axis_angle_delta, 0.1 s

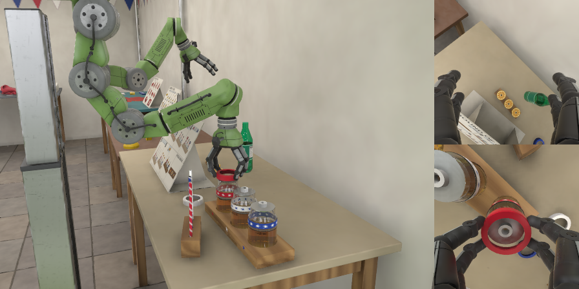R 434 -272 152, 0 0 -100, -72 70 0, 56, tips 19 -36 146, 18 36 146, -18 36 146, -18 -37 146. L 551 382 415, 51 13 -85, 63 -73 26, 126, tips 18 74 147, 18 -74 147, -18 -74 147, -18 74 147. Base. Camera 34 -1336 543, 31 92 -25, 94 -33 -1

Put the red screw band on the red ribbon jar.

right position: 0.1 0.0 -1.1; rotation: -0.59 -0.78 0.22 0.1; gripper: 4.2; thumb: -0.1 2.5 -0.6; index: 0.0 -3.7 -1.3; middle: 0.0 -3.7 -1.3; ring: 0.0 3.8 -1.2
left position: 0.0 0.0 0.0; rotation: -0.58 0.81 0.01 0.1
base: 0.0 0.0 0.0
